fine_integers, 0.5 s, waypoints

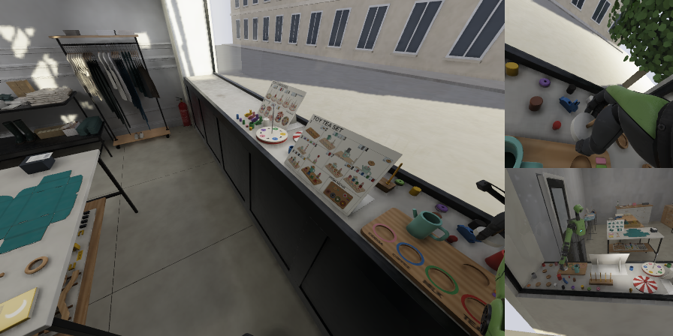R 616 -553 128, 0 0 -100, 48 -88 0, 51, tips 16 12 125, 24 78 125, 7 78 125, -10 42 56. Base. Camera 132 28 599, 73 26 -64, 34 -94 0
61635,-55316,12826,30381,7818,-9,5101,1561,1182,12460,2433,7752,12529,656,7814,12504,-1035,4231,5614,0,0,0

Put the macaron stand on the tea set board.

57479,-55097,8698,30912,5229,-39,3620,1663,2591,12347,2355,7057,12453,642,7091,12339,-1033,4235,5605,0,0,0
